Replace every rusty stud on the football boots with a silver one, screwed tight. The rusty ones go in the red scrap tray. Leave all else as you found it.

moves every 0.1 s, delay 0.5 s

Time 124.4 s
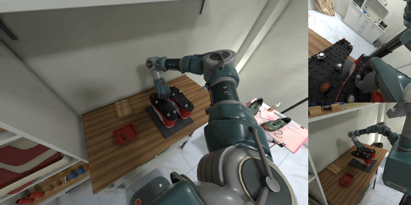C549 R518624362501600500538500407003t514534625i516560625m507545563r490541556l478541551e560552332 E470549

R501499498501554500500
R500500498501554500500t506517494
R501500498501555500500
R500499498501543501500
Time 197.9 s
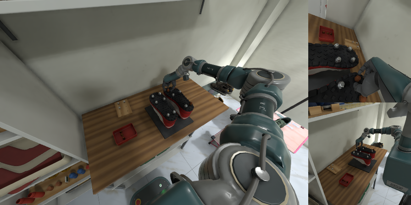C549 R527624384500600500402500521015t514526624i515568625m506543574r490540566l479539559e592559314 E470549

R500499499500498500500t499504500i500495500
R500499499500497500500t500503500i500498500
R500499498501495500500t500506498i501493498r500500499
R500499498501491500500t501511496i502487495m500500497r500500497l500500497
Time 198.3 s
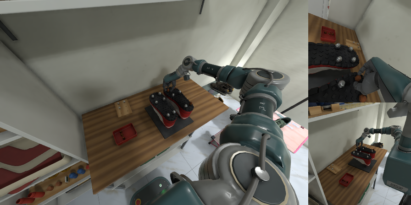C549 R527624384500600499402500517010t515529624i515563625m506543574r490540566l479539559e592559314 E470549

R499499499500483500500t501516494i503483493
R499499499500475500500m501500497r500500497e479500517
R499498499500463500500m501500497r500500497l501500498
R500498499500452500500m500500497r500500497l501501498
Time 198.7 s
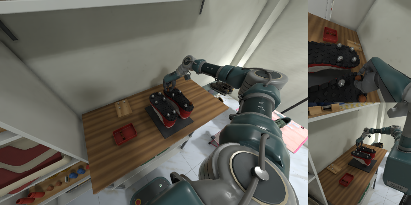C549 R527624384500600499401500513005t515532625i515561626m506543574r490540566l479539559e591559315 E470549

R499498499500446500500m500500497r500500497l500501498
R499498498500444500500
R499498498500444500500t500514495m500500497r500501497l500500498
R499498498500444499500
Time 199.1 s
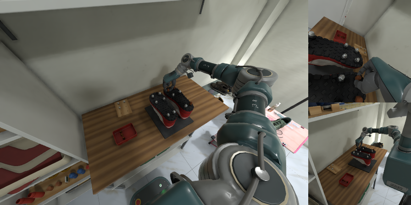C549 R527624384500600500401500487003t516534624i516560625m506544571r490540563l479539556e587559318 E470549

R499497498500445499500m500500497l500501498
R499497497500445499500
R499497497500445499500m500501498r499501499l500501499
R499497497501444499500e488485503
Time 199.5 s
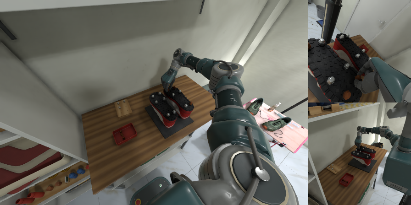C549 R527624384499600500436500423003t516534624i516560625m507544567r490540559l479540554e568561329 E470549

R499497497501444499500
R499497497501444499500r500502499l500500499e505479499
R500497498500444499500
R500497498500444500500
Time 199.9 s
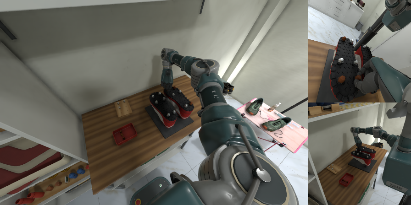C549 R527624383499600500507500400003t516534624i516560625m507544564r491541557l478541552e550561334 E470549

R500498498500444500500
R500498498501444500500
R500498498501444500500
R501498498500445500500
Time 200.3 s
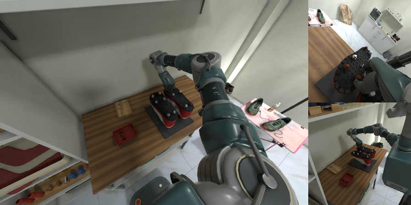C550 R527624383500600500575500434004t517534624i516560625m507545563r490542556l478542551e550554334 E470549

R501498498500445500500
R501498498501444500500t498515495
R500498498501444501500
R500498498500444501500
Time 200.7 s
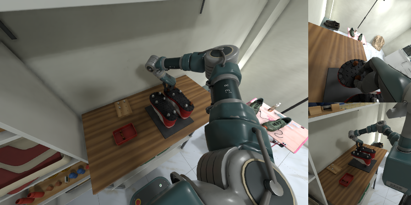C549 R527624383500600500600500505004t517533624i516560625m507545563r490543556l478542551e559548332 E470549

R501499498500444501500
R500499498500446501500
R501498498501463501500e526514479
hold
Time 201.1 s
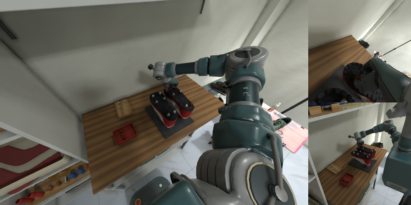C549 R528623383500600500568500573004t517533624i516559625m507545563r490543556l478542551e575546325 E470549

hold
hold
Rt498512497i502487496
R501499498500502501500t499504499i501495499
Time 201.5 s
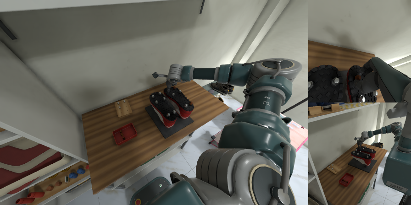C549 R527623383501600499501501600004t517534624i516560625m507545563r490543556l478542551e592550314 E470549

R501499498500505500500t500499500i500501500
R501499498501510500500
R500499498501527500500t500498500i500501500
R498499498500546501500t500498500i500502500
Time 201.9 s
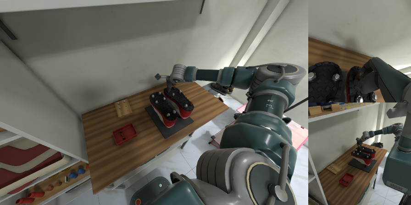C549 R527623383500600500494500600004t517534624i516560625m507545563r490543556l478542551e595552312 E470549

R496499498500557500500t500496500i500504500
R497499498501559499500m500500501e453493531
R498498498501559499500t500498500m500500502r500499501l500499501
R499498499501560499500t499499500i499501500m500499505r500499502
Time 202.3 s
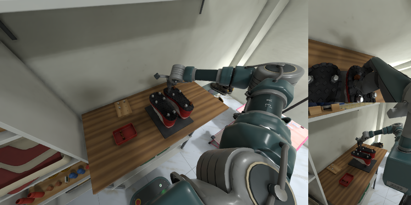C549 R528623383500600500504500600007t517532624i516562625m507545563r490543556l478542551e593552313 E470549

R498499498500560500500t499499500m500500506r500498506l501498505
R498499498500560500500i500501500r500499504l501499504
R498499498500560500500t499499500i500501500m499501503e458506514
R499499498500559500500t499499500r500500502l500500502e462504511
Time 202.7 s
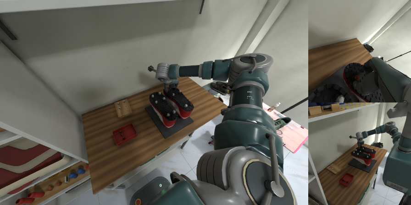C549 R528624383500600500572500569012t517528624i516566626m507545564r490543556l478542551e580551323 E470549

R498498499500558500500m500500502e465502508
R499499499500558500500m500500502r500500502l500500502
R499499499500559500500r500500502
R500500498500559500500m500500502r500500502l500500502
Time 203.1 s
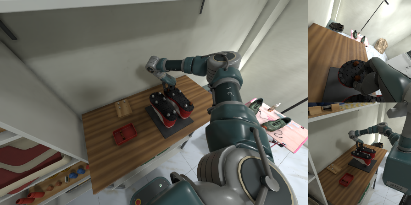C549 R527623383500600500600500503013t516527624i515567626m507544569r490541561l478540555e563552331 E470549

R500499498500558500500r500500502
R500499498500558500500m500499501l501500501
R501500498500559500500m500499501r500499501l501500501
R502499498501559500500e543501491
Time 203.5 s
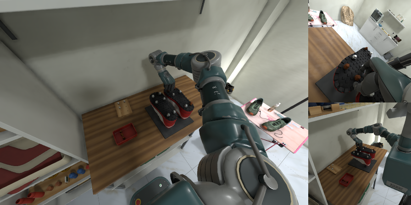C549 R527623383500600500563500422015t515527624i515568626m506545572r490541563l478540557e550553334 E470549

R501500498501559500500
R500499497500555500500
R500498497500536501500
R499498498501515501500
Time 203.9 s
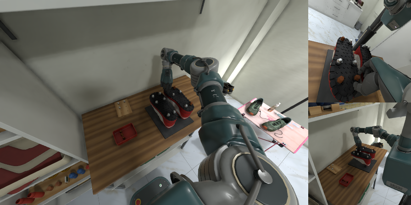C549 R527623383500600500485500401014t515527624i515568626m506544574r490541565l479540559e550559334 E470549

hold
hold
hold
hold
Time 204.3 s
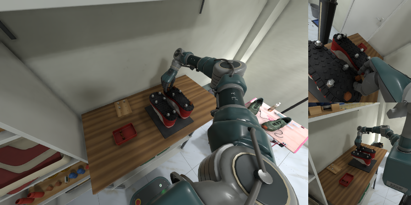C549 R527623384501600499425500434014t515527624i515568626m506544574r490540566l479539560e569559329 E470549

hold
R501499498
hold
hold
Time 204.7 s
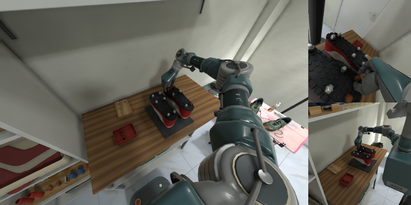C549 R527623384500600500417500445014t515527624i515568626m506544574r490540566l479539560e573558327 E470549

R500499498
hold
hold
R500499498500505500500t500504500i500495500
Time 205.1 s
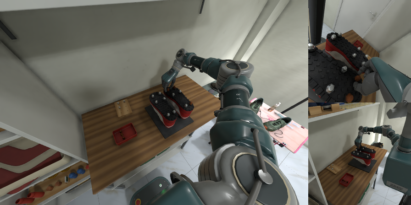C549 R527623384500600500417500445014t515527624i515568626m506544574r490540566l479539560e573558327 E470549

R499500498500509500500
R500499498500509500500t500504500i500494500
R499499499500506500500t500504500i501494500
R499499499500502500500i501494500
R499500498500498500500t500504500i500499499
R500500498500495500500t500503499i500494498
R500499499500491500500t500509497i501488496m500500498r500500498l500500498
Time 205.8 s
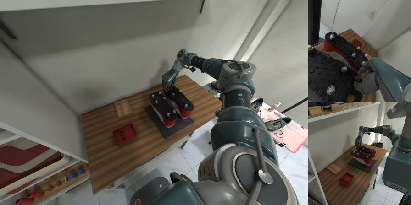C549 R528623383500600500414500448011t515529624i515565626m506544574r490540566l479539560e576558325 E470549

R499499499500483500500t501514495i503482494m500500497r500500497
R499499498501473500500t501515495i503482493m500500497r500500497l501500497
R499499498501461500500m500500497r500500497
R499499498500452500500m500500497r500500497l501500498
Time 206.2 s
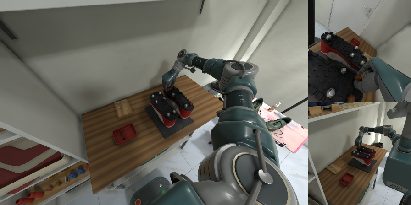C549 R527623384500600499412500453005t515532625i516561626m506544574r490540566l479539560e576558325 E470549

R499499498500447499500m500500497r500500497l500500498
R499498498500445499500i503483494m500500497r500500497l500500498
R499498498500445499500
R499498498500445500500m500500497r500501498l500501498
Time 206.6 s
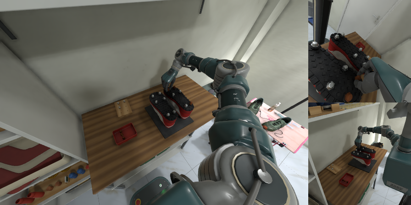C549 R527623384500600500424500435003t516533624i516560626m506544572r490540563l479540557e570559328 E470549

R500498498500445500500
R500498498500445500500t500515495m500500497r500501498l500501498
R500498498500446499500e507483498
R500499497501446499500
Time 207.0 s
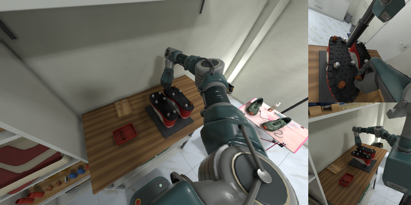C549 R527623384500600500484500401003t516533624i516559625m507544568r490540560l479540554e552560334 E470549

R500499497501446500500t500515495m500501499r499501499l500501499
R500499498500446500500
R500499498500446500500
R501499498500446499500r500502500
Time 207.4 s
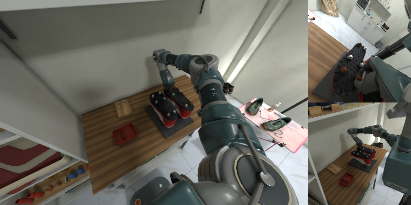C549 R527623383499600500557500418004t516533624i516559626m507544565r491541558l479541552e549556334 E470549

R501498498500446500500
R501498498500446500500e539494483
R501499498500446500500
R501498498500447500500e545509476
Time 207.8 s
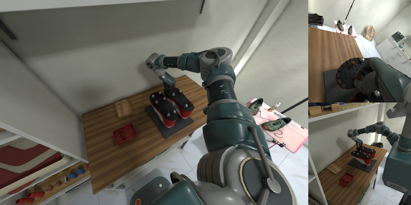C549 R528623383500600500598500479004t516533624i516559626m507545563r490542556l478542551e557550332 E470549

R501497498500455500500
R501496498500466501500
R500491498500481501500
R499487499
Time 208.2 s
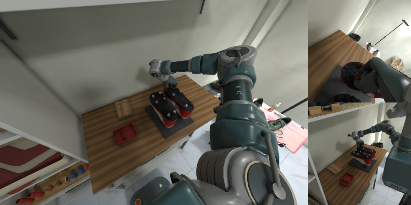C549 R528623383500600500585500552004t516533624i516559625m507545563r490543556l478542551e571546327 E470549

R498485499
R499487499
hold
hold
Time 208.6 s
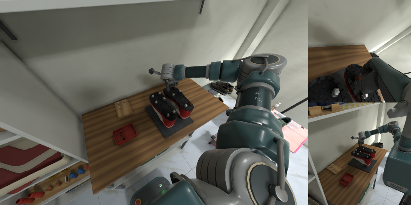C549 R527622383500600500538500592004t515533624i516559626m507545563r490543556l478542551e586549319 E470549

hold
R500499499
hold
R497496496500501500500
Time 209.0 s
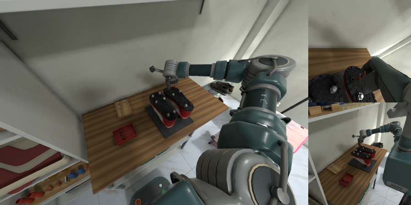C549 R527617383500600500532500595004t515533624i516559626m507545563r490543556l478542551e588549317 E470549

R492493491500503500500
R482491483501506500500
R471493474501508500500
R463497467500509500500
R459499463500510499500e466490520
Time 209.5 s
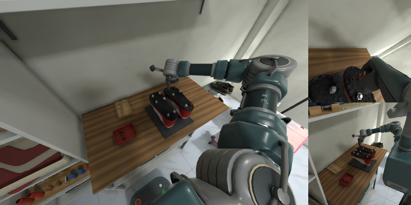C549 R527617383500600500533500594004t515533624i516559626m507545563r490543556l478542551e588549317 E470549

R458500462500510499500e463489520
R458499462500510500500
R459501462499510500500
R459503462499510500500t503516495
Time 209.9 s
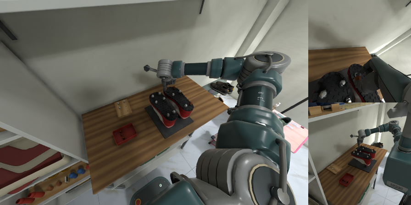C549 R519614376499600501541500591004t515533624i516559626m507545563r490543556l478542551e585547319 E470549

R459509463500509500500
R461516464500509500500
R464525467500510500500
R467533470500510500500
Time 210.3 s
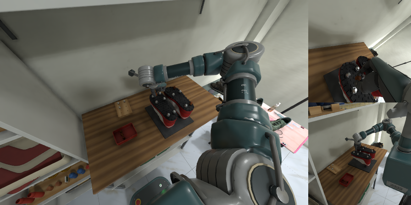C549 R503614361500600501553500585004t514533624i516559626m507545563r490543556l478542551e570543327 E470549

R470538473500510500500e453523504
R471540473500510500500e451519500
R472540474500510500500e452516497
R472541474500509501500
